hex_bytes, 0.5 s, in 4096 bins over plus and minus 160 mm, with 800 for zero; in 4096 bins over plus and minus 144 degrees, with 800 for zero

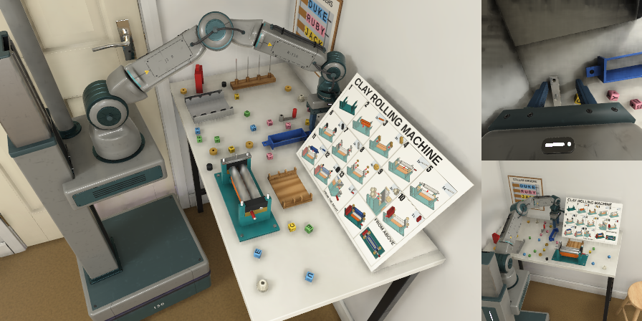R 269 781 923, 0 100 0, -98 0 -22, 55. Camera 796, 0 72 70, 100 0 0

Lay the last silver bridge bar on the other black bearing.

8067FF8048017FC800FFF
